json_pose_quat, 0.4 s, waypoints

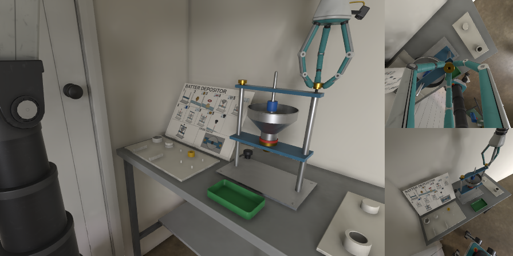R 440 -556 331, 0 0 -100, -100 2 0, 23, tips 0 -17 198, 15 9 199, -16 10 199. Base. Camera -224 -468 402, 88 36 -32, 38 -93 0
{"arm": {"position": [0.440, -0.556, 0.331], "rotation": [0.002, -0.699, 0.715, 0.000], "gripper": 0.023, "thumb": [0.000, -0.017, 0.198], "index": [0.015, 0.009, 0.199], "middle": [-0.016, 0.010, 0.199]}, "base": [0.000, 0.000, 0.000]}

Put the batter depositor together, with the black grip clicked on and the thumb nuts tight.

{"arm": {"position": [0.439, -0.555, 0.323], "rotation": [0.002, -0.724, 0.690, 0.001], "gripper": 0.009, "thumb": [0.000, 0.000, 0.193], "index": [-0.008, -0.004, 0.189], "middle": [0.007, -0.003, 0.189]}}
